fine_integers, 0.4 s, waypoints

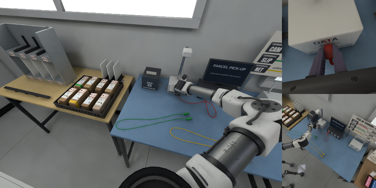R 928 -47 54, 68 2 -73, 3 -100 0, 17. Base. Camera 249 24 627, 69 21 -69, 29 -96 0
92760,-4688,5407,-29149,-461,-11402,1679,0,0,0

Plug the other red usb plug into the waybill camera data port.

92558,-4753,5415,-29133,-578,-11387,2779,10,-28,-1
